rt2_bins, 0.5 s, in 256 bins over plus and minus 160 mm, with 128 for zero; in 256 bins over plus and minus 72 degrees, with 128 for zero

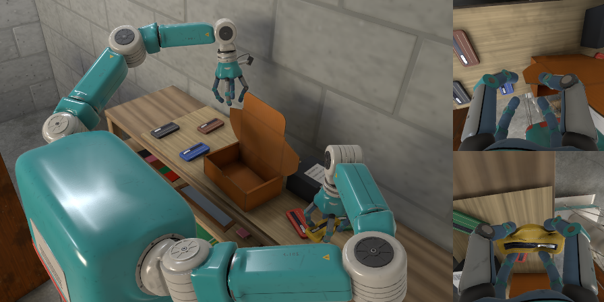R 455 -299 113, 1 1 -100, -64 77 0, 52, tips 0 -33 123, 39 0 123, 0 32 123, -33 0 123. L 558 191 222, -2 -21 -98, 65 -74 14, 45, tips 0 29 123, 29 0 123, 0 -29 123, -29 0 123. Base. Camera -191 -643 853, 53 60 -60, 76 -65 3

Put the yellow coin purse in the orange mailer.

0 130 204 140 128 126 129 154 128 128 128 128 128 128 128 128 128 127 128 128 128 128 128 128 128 128 164 128 128 128 128 128 128 128 128 128 128 128 128 128 128 128
